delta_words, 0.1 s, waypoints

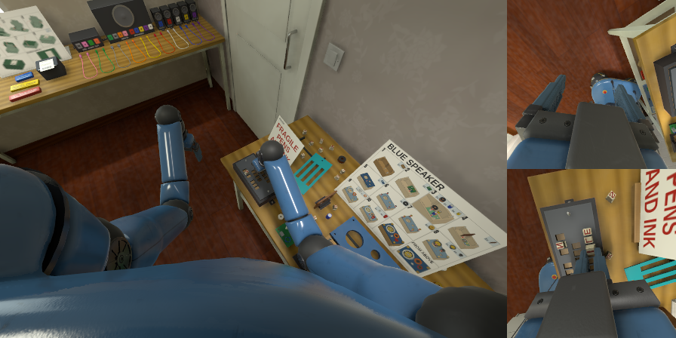R 37 730 443, -9 94 32, 85 -10 52, 13. L -277 700 480, 0 100 0, 98 0 -17, 94. Base. Camera 1586, 0 86 51, 100 0 0

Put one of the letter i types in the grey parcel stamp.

R right 1 down 12 near 1 close 2 L right 0 B500500500
